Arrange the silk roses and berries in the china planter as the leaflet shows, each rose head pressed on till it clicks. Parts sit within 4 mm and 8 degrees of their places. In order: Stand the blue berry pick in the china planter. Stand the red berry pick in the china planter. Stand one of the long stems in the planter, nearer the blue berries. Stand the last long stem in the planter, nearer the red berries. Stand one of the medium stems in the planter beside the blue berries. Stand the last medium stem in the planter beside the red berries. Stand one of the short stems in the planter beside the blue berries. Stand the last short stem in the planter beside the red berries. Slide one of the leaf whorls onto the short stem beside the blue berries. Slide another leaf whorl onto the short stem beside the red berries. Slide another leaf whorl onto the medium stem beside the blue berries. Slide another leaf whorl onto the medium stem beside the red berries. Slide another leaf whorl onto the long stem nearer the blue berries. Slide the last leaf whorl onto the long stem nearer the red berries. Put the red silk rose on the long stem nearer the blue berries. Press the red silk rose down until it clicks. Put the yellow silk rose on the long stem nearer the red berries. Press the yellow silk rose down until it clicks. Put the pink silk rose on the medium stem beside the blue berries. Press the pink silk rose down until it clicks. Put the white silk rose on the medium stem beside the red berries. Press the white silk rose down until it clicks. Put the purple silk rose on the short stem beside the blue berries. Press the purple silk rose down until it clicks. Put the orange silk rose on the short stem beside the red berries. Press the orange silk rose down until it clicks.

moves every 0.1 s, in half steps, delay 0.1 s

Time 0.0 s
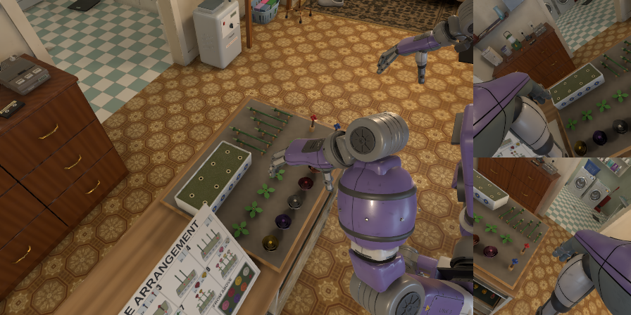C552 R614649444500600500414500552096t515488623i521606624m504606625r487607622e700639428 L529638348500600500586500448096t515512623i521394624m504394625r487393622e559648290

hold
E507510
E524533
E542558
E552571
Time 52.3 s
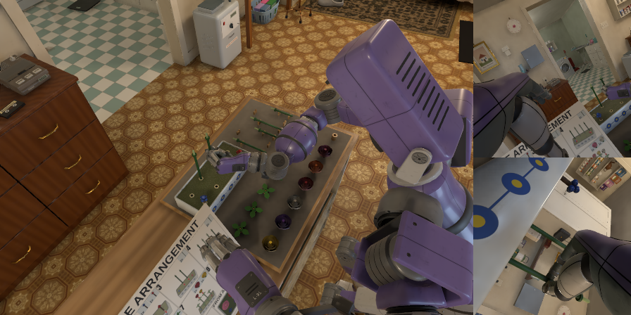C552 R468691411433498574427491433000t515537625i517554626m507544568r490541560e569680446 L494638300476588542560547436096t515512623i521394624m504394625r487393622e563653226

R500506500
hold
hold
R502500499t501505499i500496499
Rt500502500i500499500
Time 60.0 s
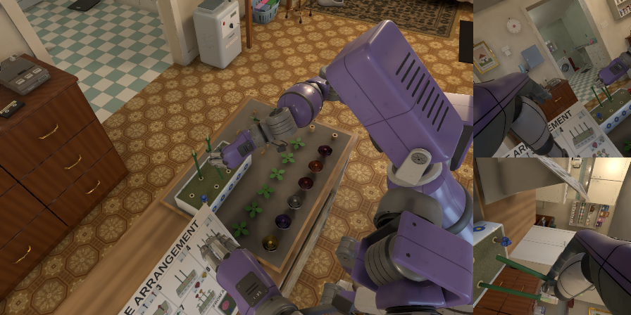C552 R471673388418545535457491410000t516538624i516554626m507544569r490541561e568661452 L494638300476588542560547436096t515512623i521394624m504394625r487393622e563654227

R434514459517496534500
R440528467514498530500
R447544481511498522500
R462552495506500513500
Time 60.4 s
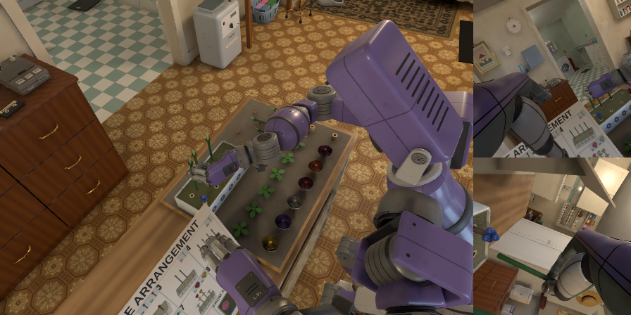C552 R456677380409520536462491408000t516538624i516554626m507544569r490541561e559675440 L494638300476588542560547436096t515512623i521394624m504394625r487393622e563654227

R476552505503500505500
R491532504e504514495
hold
hold
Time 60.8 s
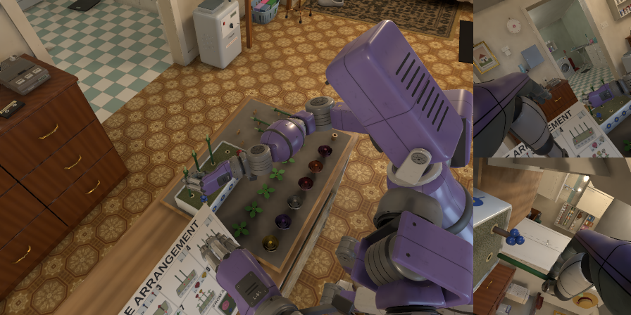C552 R453684380408517536462492408000t516538624i516554626m507544569r490541561e559679437 L494638300476588542560547436096t515512623i521394624m504394625r487393622e563654227

hold
hold
hold
R497500502502500496500
R495500503507500493500t499504499
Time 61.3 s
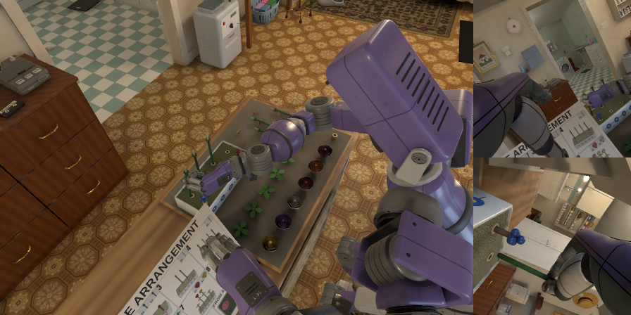C552 R453684381409518536462492408000t516539624i516554626m507544569r490541561e559680437 L494638300476588542560547436096t515512623i521394624m504394625r487393622e563654227

R494500502509500491500
R496500501507500490500
R498504501504500492500
R498508501
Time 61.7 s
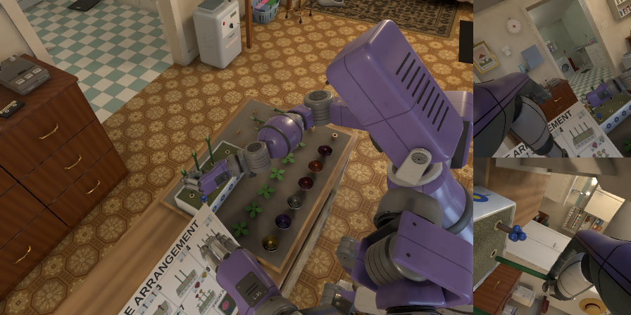C552 R452684381410521537462500408000t515539624i516554626m507544569r490541561e557674438 L494638300476588542560547436096t515512623i521394624m504394625r487393622e563654227

R498512501
R500512500
hold
R500502500i501495498
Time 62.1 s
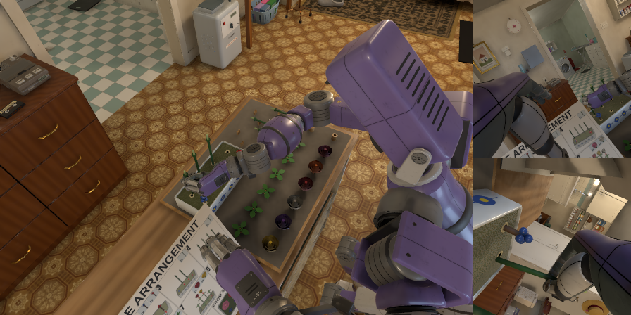C552 R452686381410522537462500408000t515540624i516552626m507544569r490541561e557674438 L494638300476588542560547436096t515512623i521394624m504394625r487393622e563654227

hold
hold
hold
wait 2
R502500499498500497500i500497499
